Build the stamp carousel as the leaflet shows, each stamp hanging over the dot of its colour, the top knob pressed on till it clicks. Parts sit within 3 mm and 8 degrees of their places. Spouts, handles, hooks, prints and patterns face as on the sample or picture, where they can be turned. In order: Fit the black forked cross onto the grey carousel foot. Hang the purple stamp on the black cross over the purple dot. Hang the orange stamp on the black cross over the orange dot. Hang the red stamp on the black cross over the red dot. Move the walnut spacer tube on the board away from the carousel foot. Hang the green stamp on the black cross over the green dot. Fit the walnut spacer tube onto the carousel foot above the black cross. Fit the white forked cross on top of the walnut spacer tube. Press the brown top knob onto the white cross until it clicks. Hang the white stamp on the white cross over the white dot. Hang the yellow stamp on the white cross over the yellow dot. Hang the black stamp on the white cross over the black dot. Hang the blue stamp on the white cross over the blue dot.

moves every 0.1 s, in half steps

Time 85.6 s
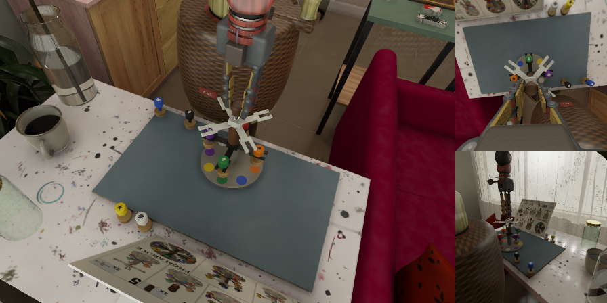C553 R512610369500600500411500545030e512459433

R500496504
hold
hold
hold
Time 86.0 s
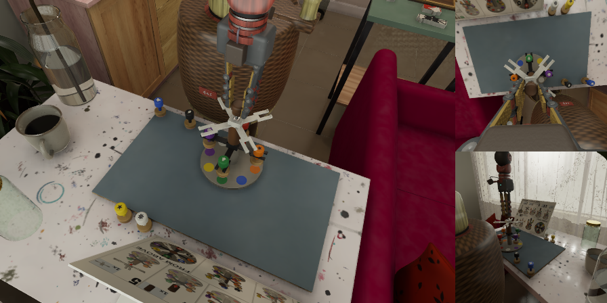C553 R513610369500600500411500545030e512458434

hold
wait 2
R498498502502500498500
R498500502504500498500
R498502500506500496500
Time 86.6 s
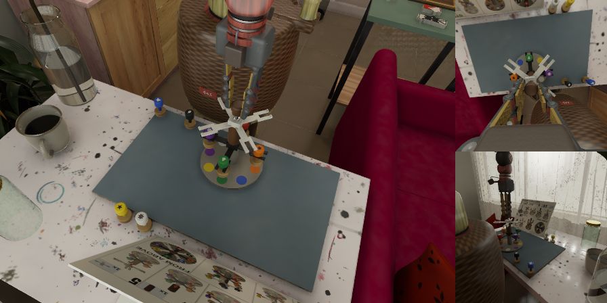C553 R512611369501600502411500545030e512459432

R498504500508500496500
R496504498508500496500
R496506500506500498500
R498510502
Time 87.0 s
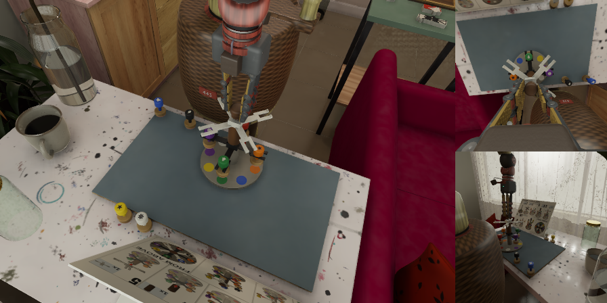C553 R512612368504600507411500545030e511460428

R500516504
R500518504500500500500
R498518502
R498520502
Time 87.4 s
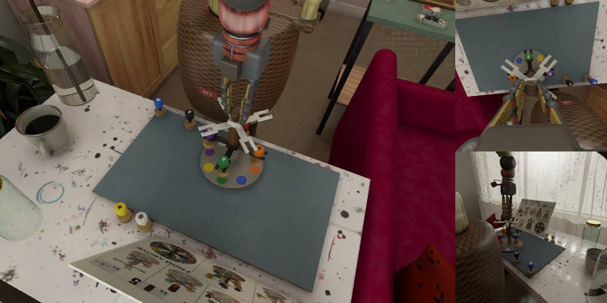C553 R512615368504600507411500545030e511461425

R498524502
R498526502
hold
hold
R498514502
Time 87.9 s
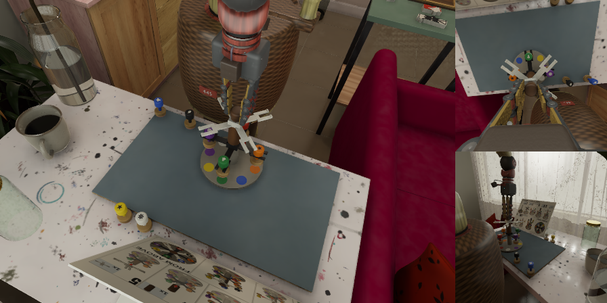C553 R512615368504600507411500545030e511462424

R498506502
R498500502
R498494502
hold
